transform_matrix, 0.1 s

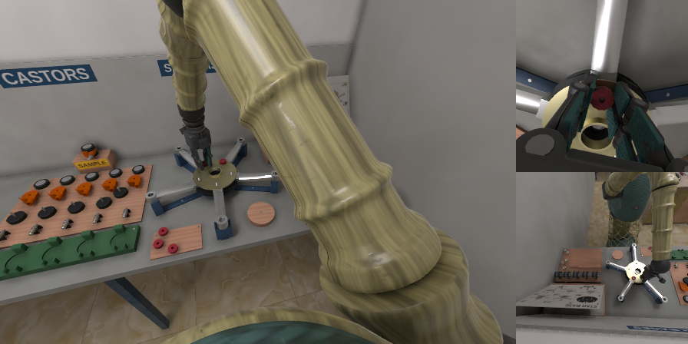R 819 -99 95, 0 0 -100, 28 -96 0, 26. Base. Head -24 42. Camera 127 -34 625, 68 -30 -66, -40 -91 0
matrix: 0.961 0.275 0.005 0.819 0.275 -0.961 -0.001 -0.099 0.004 0.002 -1.000 0.095; gripper: 0.026
base: 0.000 0.000 0.000
head: -0.417 0.725

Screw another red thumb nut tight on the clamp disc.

matrix: 0.961 0.278 0.008 0.819 0.278 -0.961 -0.003 -0.099 0.007 0.005 -1.000 0.095; gripper: 0.017
head: -0.415 0.725
